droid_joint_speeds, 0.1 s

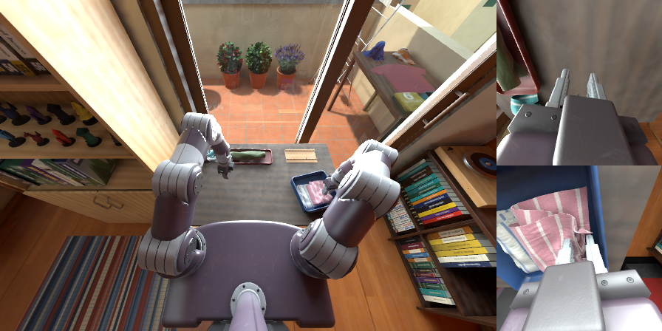R joints 38 55 39 64 0 22 -48, 391 -443 34, -1 1 -100, 18 -98 -1, 24. L joints -10 58 16 87 0 18 -95, 477 119 75, 1 0 -100, -97 26 -1, 34. Torso joints 828. Base. Head 0 57. Camera 13 -2 891, 54 0 -84, 0 -100 0

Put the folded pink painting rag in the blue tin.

[0.00, -0.14, 0.02, 0.10, 0.00, 0.02, 0.00, 0.74, 0.00, 0.00, 0.00, 0.00, 0.00, 0.00, 0.00, 0.64, 0.000, 0.000, 0.000, 0.00, 0.00, 0.00]
